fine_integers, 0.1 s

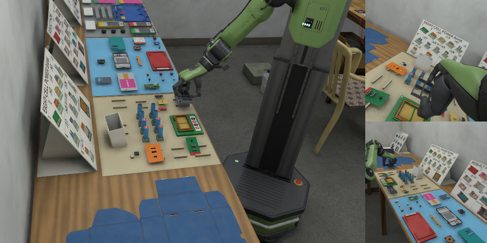R 481 -361 143, 23 0 -97, 61 -78 14, 25, tips 16 20 107, 16 75 109, 7 45 63, -11 43 55. Base. Camera 1647 34 922, -77 -26 -59, -39 92 10
48147,-36141,14251,28749,10109,3331,2525,1586,1955,10672,1617,7454,10855,657,4506,6288,-1067,4348,5526,0,0,0

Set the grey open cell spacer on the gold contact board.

48039,-36175,14297,28743,10120,3354,1069,1631,2768,10465,1738,6583,10573,658,4458,6313,-1065,4352,5519,10,0,-8
